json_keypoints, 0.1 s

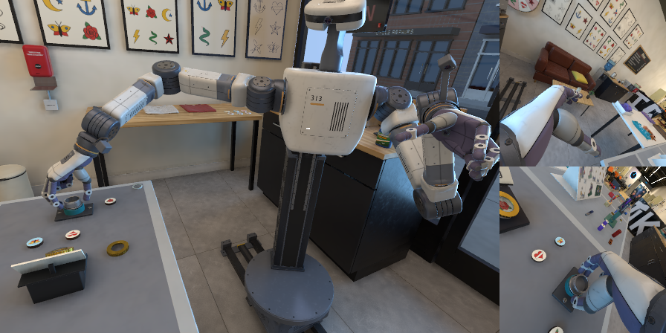R 386 -722 44, -1 0 -100, 66 -75 0, 46, tips 15 16 124, 24 77 125, 6 78 126, -10 41 66, -22 39 60. L 559 68 328, 52 -80 -28, -84 -53 -4, 96, tips 15 12 123, 21 -106 124, 4 -106 125, -13 -107 122, -28 -104 102. Base. Camera 969 -234 449, -91 -1 -41, -4 100 7
{"right": {"points": [386.9, -721.9, 163.8, 364.1, -696.9, 43.9, 408.0, -746.8, 43.6], "thumb": [14.6, 16.0, 124.3], "index": [24.2, 77.1, 125.4], "middle": [6.4, 77.8, 125.7], "ring": [-9.8, 40.5, 65.8], "little": [-21.6, 38.7, 59.7]}, "left": {"points": [496.9, 164.7, 361.9, 510.4, 37.1, 325.7, 608.4, 99.1, 329.9], "thumb": [15.0, 12.0, 123.1], "index": [21.1, -105.6, 124.2], "middle": [4.0, -106.2, 125.3], "ring": [-12.6, -106.9, 121.5], "little": [-28.2, -104.4, 102.2]}, "base": [0.0, 0.0, 0.000]}

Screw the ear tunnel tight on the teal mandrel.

{"right": {"points": [387.4, -722.7, 163.8, 359.2, -704.9, 43.8, 415.8, -739.8, 43.7], "thumb": [14.7, 15.5, 124.4], "index": [24.2, 77.2, 125.4], "middle": [6.4, 77.7, 125.7], "ring": [-9.9, 40.6, 65.8], "little": [-21.4, 38.6, 59.7]}, "left": {"points": [497.3, 164.5, 361.8, 510.9, 37.0, 325.5, 608.8, 99.0, 329.7]}, "base": [0.1, 0.1, 0.000]}
